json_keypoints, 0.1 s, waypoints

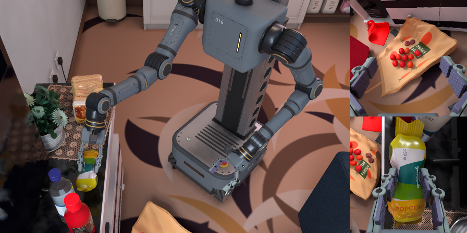R 757 -94 669, 53 25 -81, 67 -71 22, 41. L 393 224 493, 77 -20 -61, -43 -87 -26, 106. Camera 1088 561 1682, -52 -43 -74, -67 75 3
{"right": {"points": [693.4, -124.1, 766.6, 736.4, -72.3, 662.7, 777.4, -115.6, 676.1]}, "left": {"points": [301.0, 247.9, 565.7, 366.5, 169.3, 476.9, 420.2, 278.6, 509.1]}}

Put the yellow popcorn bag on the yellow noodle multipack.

{"right": {"points": [690.5, -120.3, 787.3, 734.2, -69.9, 683.2, 774.1, -111.5, 696.6]}, "left": {"points": [301.0, 247.9, 565.5, 366.5, 169.3, 476.6, 420.3, 278.5, 509.0]}}
